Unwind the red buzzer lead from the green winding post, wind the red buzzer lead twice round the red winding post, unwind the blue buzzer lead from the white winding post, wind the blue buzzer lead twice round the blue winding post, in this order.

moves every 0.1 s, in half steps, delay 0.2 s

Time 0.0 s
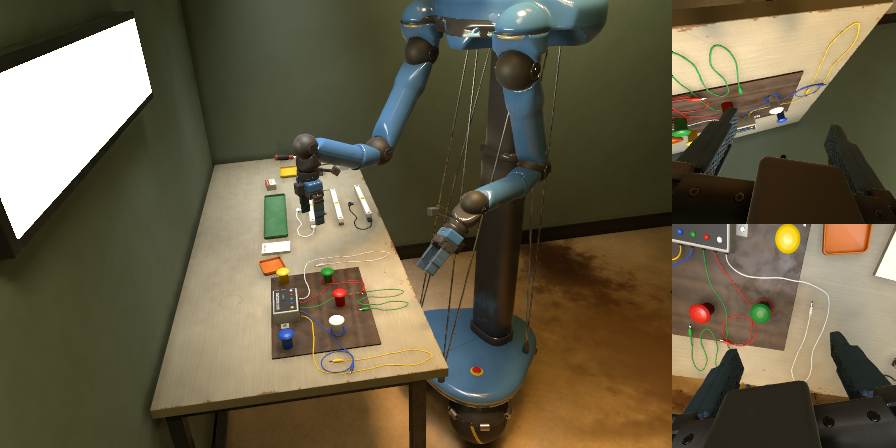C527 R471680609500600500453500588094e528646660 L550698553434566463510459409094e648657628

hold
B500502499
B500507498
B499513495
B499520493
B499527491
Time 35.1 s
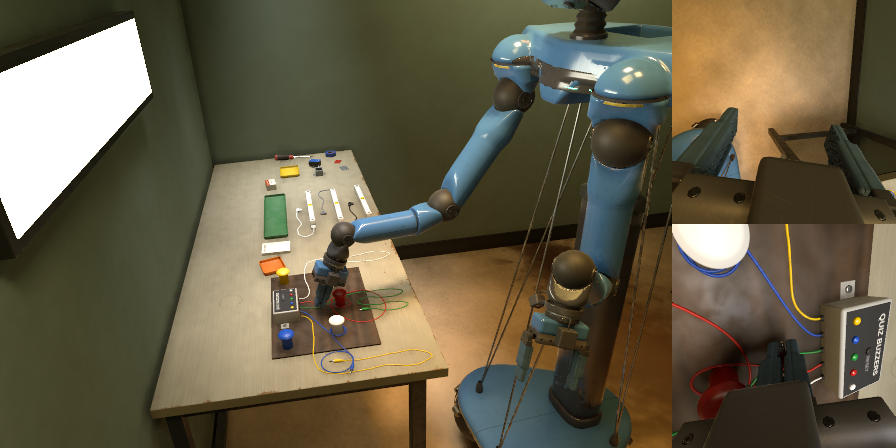C527 R475728558462591486411460478008e572669593 L593694438475591467403475505094e648685509

R571486471513462505500
R573482470513466505500
R580478471506478501500
R587476475497492495500
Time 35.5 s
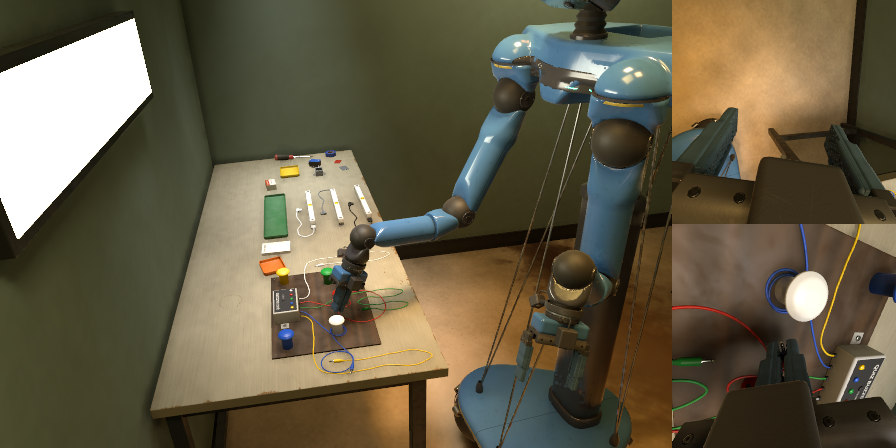C527 R489725549462591485424459449008e584675593 L593694438475591467403475505094e648685509

R592478480492502491500
R597478484489506488500
R599478485487508486500
R599478485487510486500
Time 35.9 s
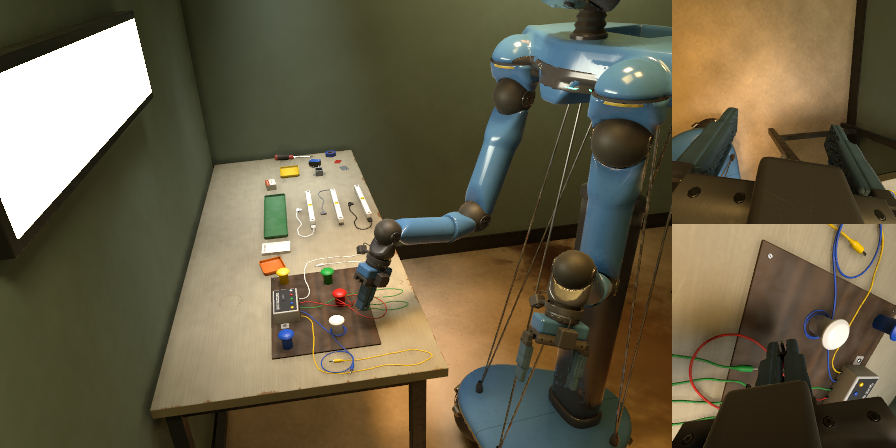C527 R508720543465592482428461442008e596680595 L593694438475591467403475505094e648685509

R599480483489510486500
R599484483488510484500
R599486483488510482500
R599488485490510482500
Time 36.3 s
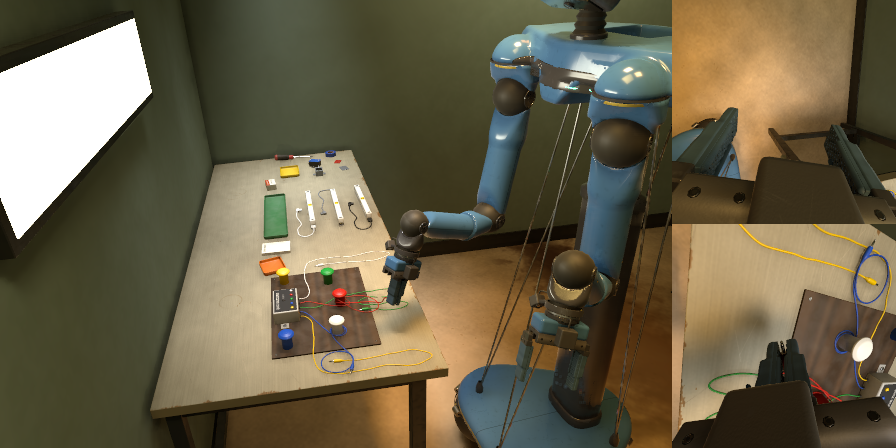C527 R529715540471593475422463451008e608684600 L593694438475591467403475505094e648685509

R601490485490508482500
R601492483490508482500
R599494483490510482500
R595496486492510483500
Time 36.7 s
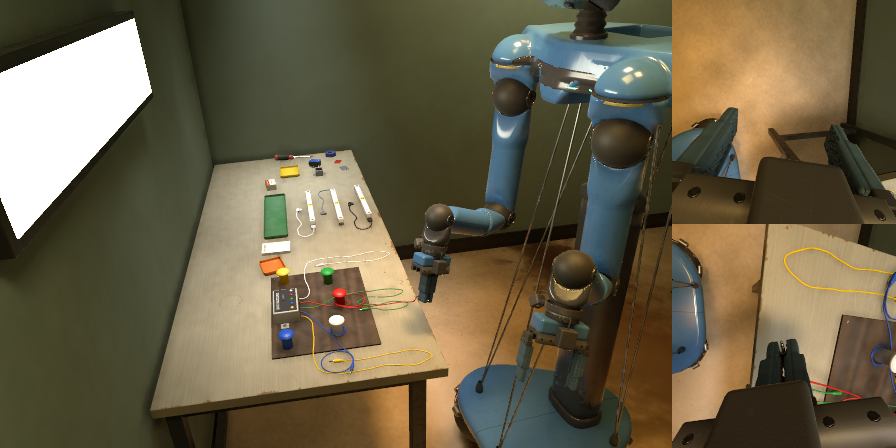C527 R551713536481593469414469459008e617685606 L593694438475591467403475505094e648685509

R585498486492508483500
R575500488493506485500
R563502491495506487500
R553500491496504489500
